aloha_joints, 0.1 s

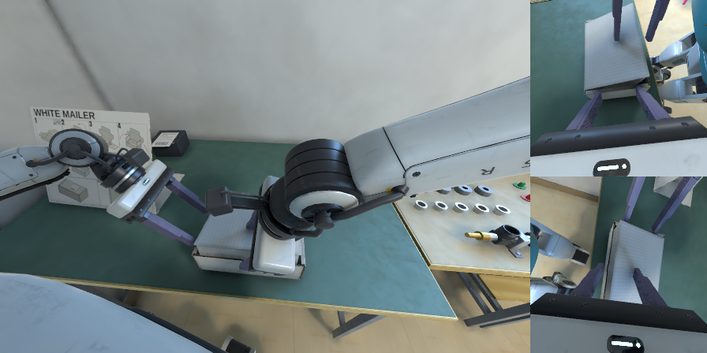R joints 128 3 -112 118 -76 39 2, 304 119 110, 11 37 -92, 95 24 21, 71. L joints 121 102 -121 131 -69 69 -48, 321 267 85, 15 -56 -81, -96 -26 1, 80. Torso joints 286. Base. Head 20 42. Camera 148 28 462, 70 25 -67, 34 -94 0
[2.109, 1.773, -2.109, 2.283, -1.201, 1.198, -0.840, 0.62, 2.227, 0.054, -1.948, 2.051, -1.319, 0.682, 0.042, 0.56, 0.286, 0.000, 0.000, 0.000, 0.349, 0.734]

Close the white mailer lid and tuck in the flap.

[2.100, 1.768, -2.120, 2.295, -1.234, 1.181, -0.830, 0.62, 2.133, 0.069, -1.936, 1.994, -1.222, 0.731, -0.070, 0.59, 0.285, 0.000, 0.000, 0.000, 0.348, 0.734]
